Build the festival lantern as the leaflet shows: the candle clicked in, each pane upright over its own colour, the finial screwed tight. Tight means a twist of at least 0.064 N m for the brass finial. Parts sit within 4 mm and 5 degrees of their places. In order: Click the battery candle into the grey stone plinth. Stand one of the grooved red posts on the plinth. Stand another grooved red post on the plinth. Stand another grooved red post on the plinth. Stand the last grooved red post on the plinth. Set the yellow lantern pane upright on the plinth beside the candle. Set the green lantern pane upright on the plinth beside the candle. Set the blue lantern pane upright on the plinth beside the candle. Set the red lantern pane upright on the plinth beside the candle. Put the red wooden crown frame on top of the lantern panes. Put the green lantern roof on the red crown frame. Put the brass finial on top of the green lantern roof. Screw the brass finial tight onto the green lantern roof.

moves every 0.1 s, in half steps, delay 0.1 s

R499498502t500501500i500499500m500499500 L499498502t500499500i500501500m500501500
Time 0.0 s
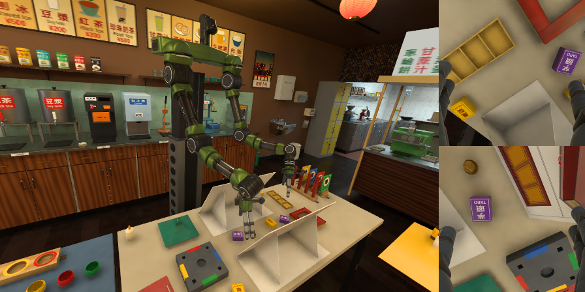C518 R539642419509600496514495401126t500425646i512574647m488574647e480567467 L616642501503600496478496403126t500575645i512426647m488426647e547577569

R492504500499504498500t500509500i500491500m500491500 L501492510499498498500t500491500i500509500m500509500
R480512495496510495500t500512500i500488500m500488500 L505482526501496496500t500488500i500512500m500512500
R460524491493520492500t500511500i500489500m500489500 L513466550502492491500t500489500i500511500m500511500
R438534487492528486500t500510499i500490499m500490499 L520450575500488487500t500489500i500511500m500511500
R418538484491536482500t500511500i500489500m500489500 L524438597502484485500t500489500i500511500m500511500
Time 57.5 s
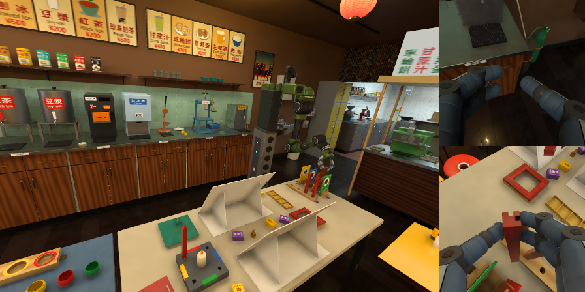C518 R692618536468564430405476522012t500485645i512515646m488515647e680622653 L667575875487556582599500516020t500519645i512482647m488482646e654617782

R543474456491452497500
R553476461488454495500
R564476471488454493500
R572478481489454491500
R578480488490454488500
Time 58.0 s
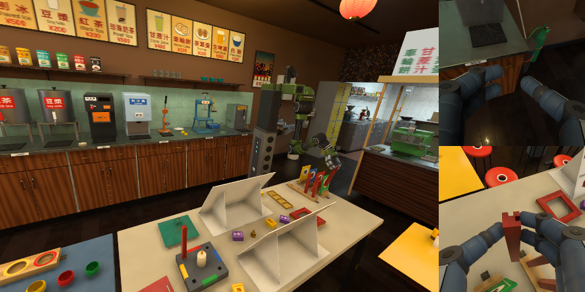C518 R704613528495559420403479491012t500485645i512515646m488514647e681622644 L667575875487556582599500516020t500519645i512482647m488482646e654617782

R581480493494452485500
R584480496495452485500
R590476501497452484500
R595474503498452486500
R601470510500452487500
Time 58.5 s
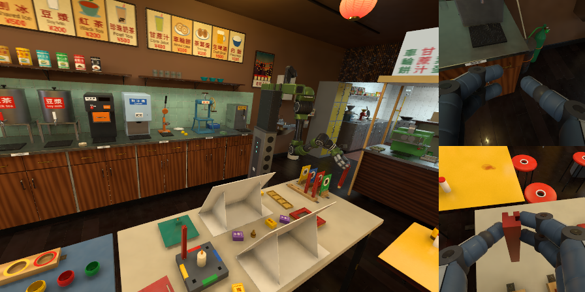C518 R722608527528555421409487459012t500485645i512515646m488514647e682622637 L667575875487556582599500516020t500519645i512482647m488482646e654617782

R606468515501452489500
R614462521501452489500
R617460524502452491500
R621458527502450493500
R624458530503450495500
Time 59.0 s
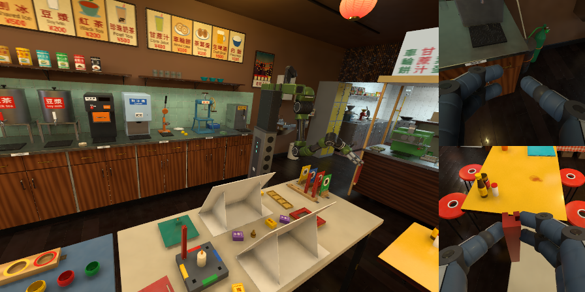C518 R746601532556552436428494431012t500485645i512515646m488514647e685620626 L667575875487556582599500516020t500519645i512482647m488482646e654617782

R626458532501450498500
R625456534501452498500
R622456533502454499500
R614460533502456499500
R593466527502464499500
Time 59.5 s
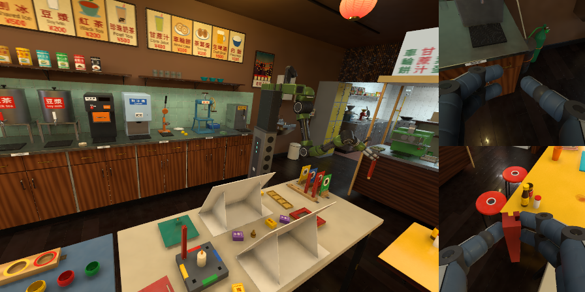C518 R773593539575552459455495411012t500485645i512515646m488514647e695615611 L667575875487556582599500516020t500519645i512482647m488482646e654617782

R569474521500472500500
R539482513
hold
hold
hold
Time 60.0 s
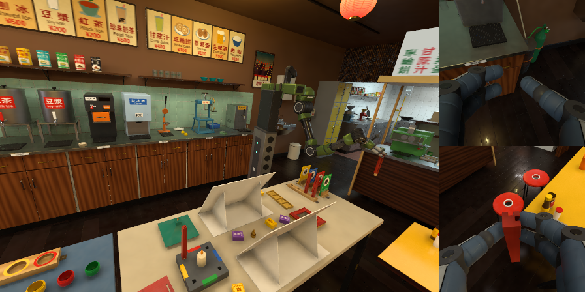C518 R785589543580552471469495405012t500485645i512515646m488514647e702610604 L667575875487556582599500516020t500519645i512482647m488482646e654617782

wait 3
R496498501
hold
hold
R496498501 B498499498
B490497493
B479494486
B468492478
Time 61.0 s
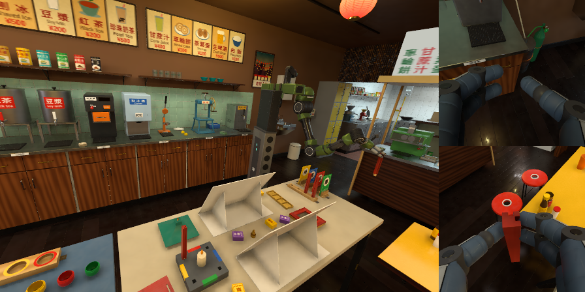C518 R781589540580552470468495405012t500485645i512515646m488514647e700610602 L668576874488556582599500514020t500519645i512482647m488482646e654617781

B458489470
B449487464
B443485460
B438484457
B435484454
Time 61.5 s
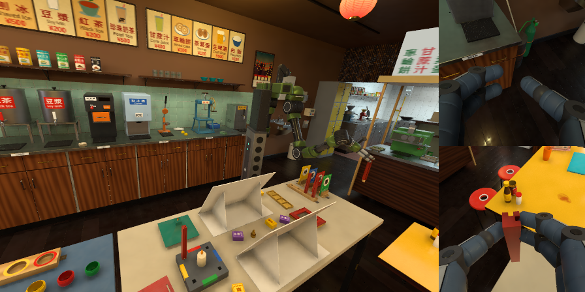C518 R737589512576552461456496410012t500485645i512515646m488514647e668610586 L666575857498556583600499502020t500519645i512482647m488482646e642617768

B434484453
B435484454
B438484456
B443486459
B450487464
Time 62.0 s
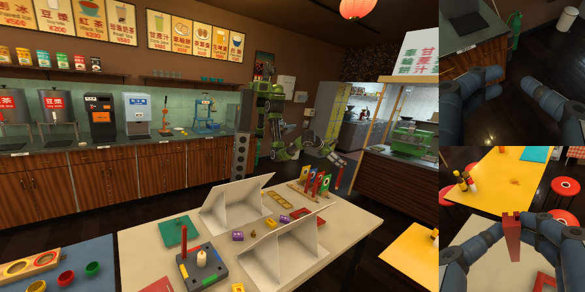C518 R674589484568552449442496419012t500485645i512515646m488514647e619610568 L662575836512556582599499485020t500519645i512482647m488482646e624617752

B458489470
B468491477
B478494484
B489497492
B495496495
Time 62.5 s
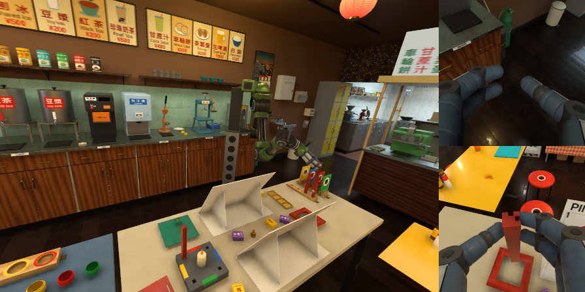C518 R638588474564552443435496424012t500485645i512515646m488514647e588610562 L658575825520556581597499477020t500519645i512482647m488482646e611617744

B494490492
B487480484
B479471476
B473462469
B468456463
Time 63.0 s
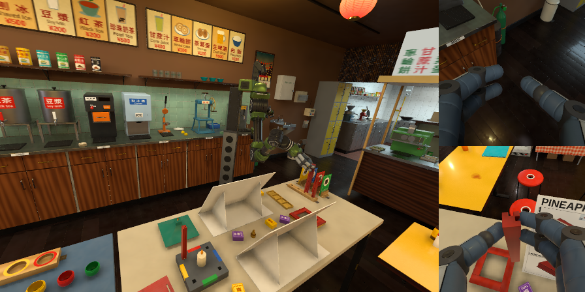C518 R621588463560552439431495428012t500485645i512515646m488514647e576610554 L661576813524556579596500471020t500519645i512482647m488482646e608617736

B464451459
B461448455
B460446454
B460446453
B461447455
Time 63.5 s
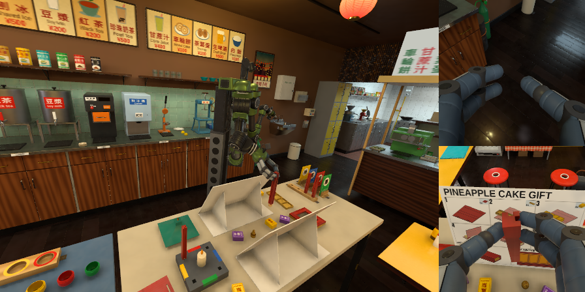C518 R563589434550552430420495440012t500485645i512515646m488514647e535610532 L658575773536556575590500456020t500519645i512482647m488482646e595617707

B463450457
B467455461
B472461467
B478469474
B484477481
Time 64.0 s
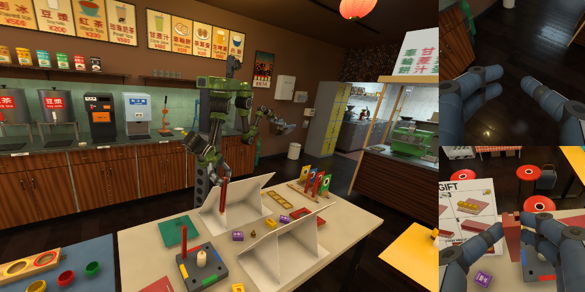C518 R508589416540552424413496452012t500485645i512515646m488514647e493610518 L650575738547556569583499444020t500519645i512482647m488482646e578617681

B491487488
hold
hold
hold
hold
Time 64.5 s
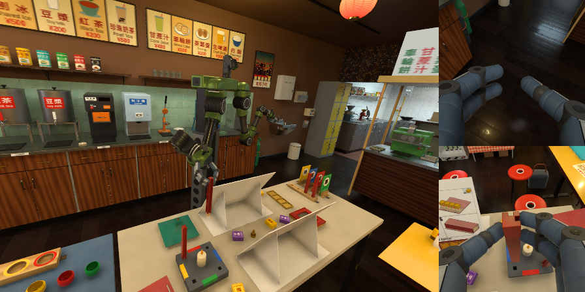C518 R498588414537552423411495454012t500485645i512515646m488514647e482610515 L649575732549556567581500442020t500519645i512482647m488482646e574617675

hold
hold
hold
hold
hold
